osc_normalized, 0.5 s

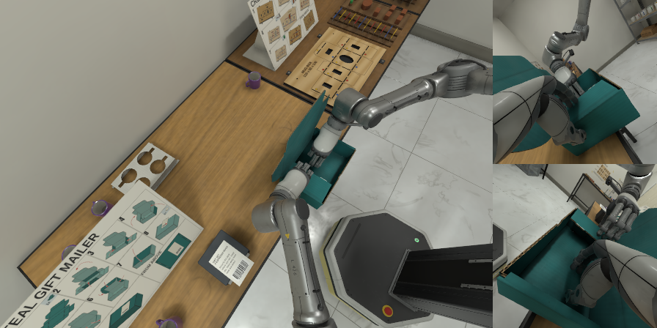R 551 -57 750, 5 -1 -100, 1 100 -1, 44, tips 14 21 134, 26 81 135, 7 81 136, -11 43 71. L 559 98 805, 6 -39 -92, 3 92 -39, 58, tips 13 -14 134, 25 -89 135, 7 -88 135, -11 -88 131. Base. Camera 528 393 1548, 27 -31 -91, -81 -58 -4

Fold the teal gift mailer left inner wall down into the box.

[0.001, -0.003, 0.000, 0.000, 0.000, 0.000, 0.07, 0.000, 0.000, 0.000, 0.000, -0.008, -0.002, 0.000, 0.000, 0.000, 0.000, 0.000, 0.000, -0.004, -0.037, -0.061, 0.353, -0.005, 0.019, -0.12, 0.000, 0.000, 0.000, 0.000, 0.006, 0.000, 0.000, 0.000, 0.000, 0.000, 0.000, 0.000, 0.000, 0.000, 0.000]
